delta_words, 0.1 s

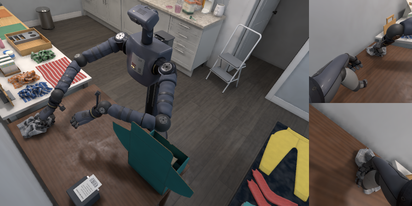R -582 1042 757, 1 100 -1, -73 0 -68, 10, tips 15 34 125, 21 57 126, 4 60 125, -13 60 121, -28 61 109. L -337 886 682, -29 93 25, 91 18 38, 41, tips 15 -19 124, 21 -75 125, 4 -75 125, -12 -76 121, -28 -78 109. Base. Camera 1057, 8 71 70, 99 -11 0

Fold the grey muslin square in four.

R down 3 away 1 tipaway 0 close 9t500505500i500494500m500495500r500495500l500494500 L right 0 close 1t500500500l500500500 B500500500
